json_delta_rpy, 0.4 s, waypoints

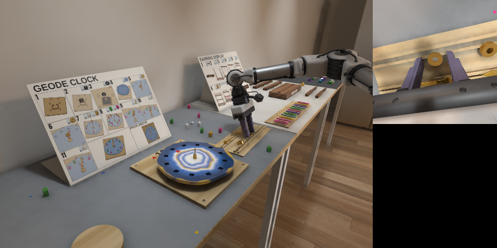R 729 -15 24, -35 -10 -93, -27 96 -1, 44. Base. Camera 203 750 426, 71 -59 -38, -63 -77 1

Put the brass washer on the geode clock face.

{"arm": {"position": {"x": 0.1, "y": 0.0, "z": -2.7}, "rotation": {"roll": 0.0, "pitch": 0.0, "yaw": -0.5}, "grip": 0.13}, "base": {"forward": 0.0, "left": 0.1, "turn_left": 0.0}}
